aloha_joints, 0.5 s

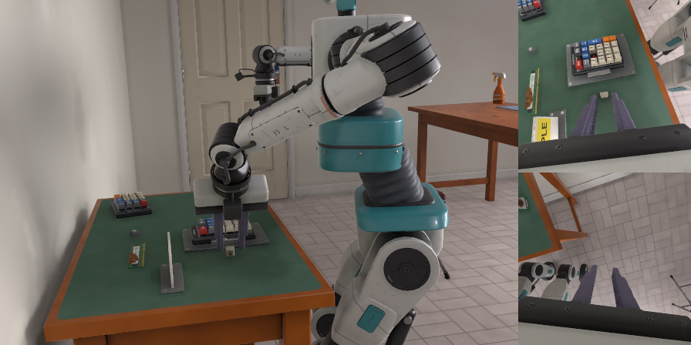R joints 101 91 -99 123 -89 92 -143, 327 -411 912, 0 0 -100, -9 -100 0, 33. L joints 78 103 -107 123 111 -48 -70, 296 327 816, 16 -52 -84, -96 -29 0, 30. Torso joints 335. Base. Camera 71 1297 1181, 16 -96 -22, -99 -16 -4
[1.363, 1.794, -1.862, 2.141, 1.931, -0.841, -1.225, 0.24, 1.763, 1.595, -1.722, 2.147, -1.549, 1.610, -2.503, 0.26, 0.335, 0.000, 0.000, 0.000]

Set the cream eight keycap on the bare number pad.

[1.333, 1.735, -1.899, 2.132, 1.897, -0.762, -1.203, 0.24, 1.763, 1.595, -1.722, 2.148, -1.550, 1.611, -2.503, 0.26, 0.335, 0.000, 0.000, 0.000]
